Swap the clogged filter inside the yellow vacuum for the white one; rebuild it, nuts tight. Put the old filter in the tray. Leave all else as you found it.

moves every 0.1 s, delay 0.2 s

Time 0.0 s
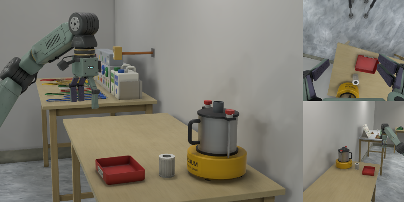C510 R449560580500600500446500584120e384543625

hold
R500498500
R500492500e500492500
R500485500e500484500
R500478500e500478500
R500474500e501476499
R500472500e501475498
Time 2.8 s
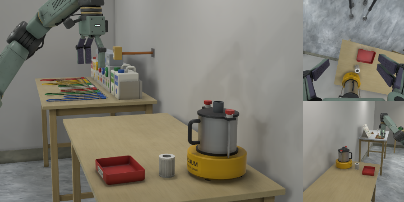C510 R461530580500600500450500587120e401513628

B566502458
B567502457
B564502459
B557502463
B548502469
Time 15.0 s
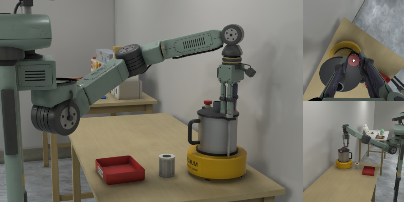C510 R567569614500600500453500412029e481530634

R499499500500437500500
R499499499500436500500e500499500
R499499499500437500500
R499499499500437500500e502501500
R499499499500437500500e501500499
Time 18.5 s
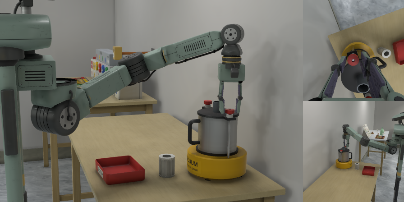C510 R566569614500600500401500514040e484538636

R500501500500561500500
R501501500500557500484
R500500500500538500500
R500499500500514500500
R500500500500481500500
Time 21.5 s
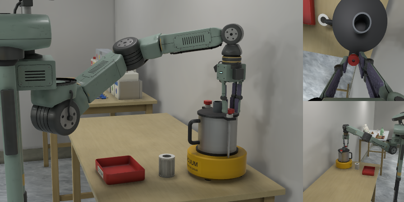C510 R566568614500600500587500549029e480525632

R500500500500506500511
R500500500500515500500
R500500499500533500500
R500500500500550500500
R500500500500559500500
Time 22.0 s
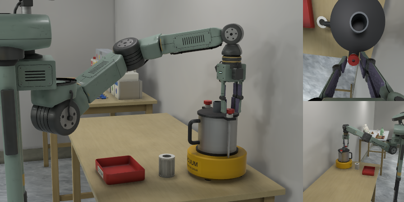C510 R566568614500600500596500529040e480526633

R500500500500560500500
R500500499500561500500
R500500500500561500500
R500500500500561500500
R500500501500560500500
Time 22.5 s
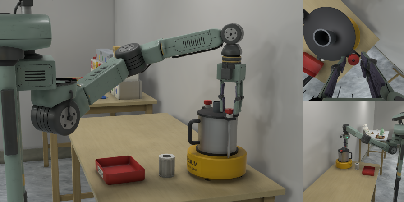C510 R566568614500600500578500437040e481530634

R500500500500560500500
R500501500500561500500
R500501500500561500500
R500500500500562500500
R500500500500561500500
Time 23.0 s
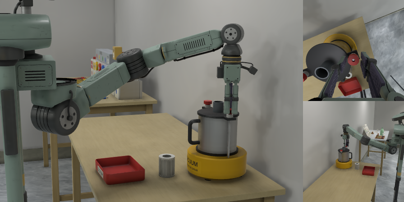C510 R566568614500600500481500402040e483535635

R500500500500561500500
R500500500500561500500e500497499
R500500500500560500500
R500500500500561500500
R500500499500561500500
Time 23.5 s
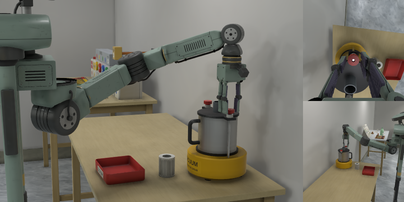C510 R566568614500600500404500471040e484537635

R500500500500561500500e500495499
R500500500500561500500
R500499500500561500500
R500501500500557500484
R500501500500539500500
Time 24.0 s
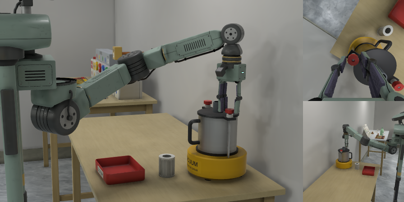C510 R566568614500600500437500578040e484537635

R500500500500515500500
R500499500500481500500
R500499500500454500500
R500499500500439500500
R500499500500437500500
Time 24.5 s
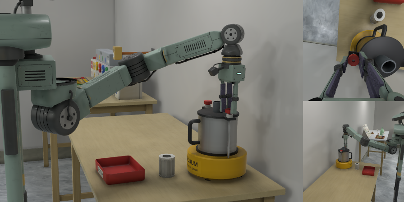C510 R566569614500600500450500586030e484538636

R500499500500437500500
R500499500500438500500
R500499500500436500500
R500499500500436500500
R500499500500438500500
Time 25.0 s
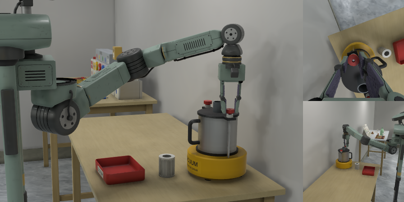C510 R566568614500600500400500492029e483534635

R499499500500437500500e495487497
R499499500500438500500
R499499500500438500500
R499499500500437500500
R499499500500437501500e499495497
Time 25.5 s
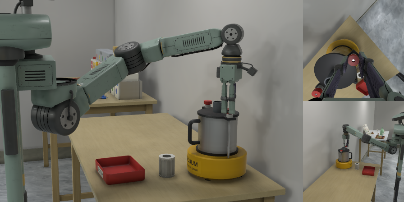C510 R566568614500600500463500407029e481529634

R499499500500438501500e501499499
R499499500500438500500
R499499500500437500500e501500500
R499498500500437501500
R499498500500436501500e501501499
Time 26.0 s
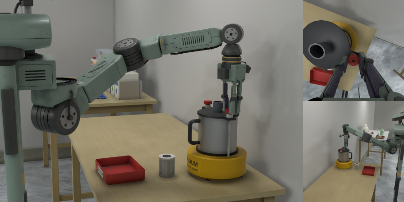C510 R566568614501600500567500426029e480526633

R499497500500436500500e501500500
R499497500500436500500
R500497499500440501500e502501499
R500498499500463501500
R500501500500486500500e502506502
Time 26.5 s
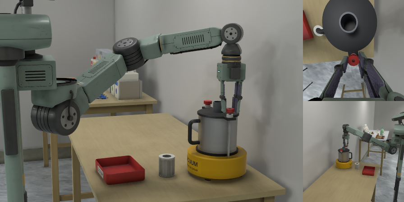C510 R566568614500600500596500529029e479526633

hold
R500500500500500500500
hold
hold
R500494500
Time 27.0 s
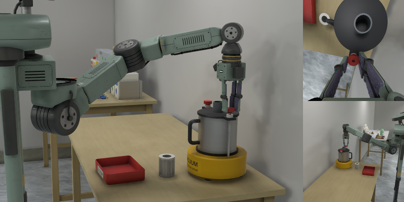C510 R566567614500600500587500549029e480527633

R499487500500502500500
R498480499500512500500
R496478498500523500500
R491484495500531500500
R484493492500536500500
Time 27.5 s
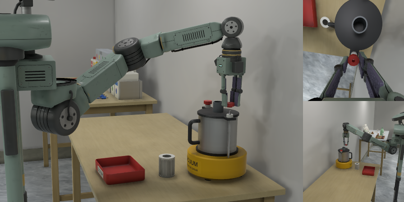C510 R566562614500600500592500539029e481526631

R477507489500543500500
R473519486500550501500
R472525485500554501500
R472526485499555501500
R471526486499555501500
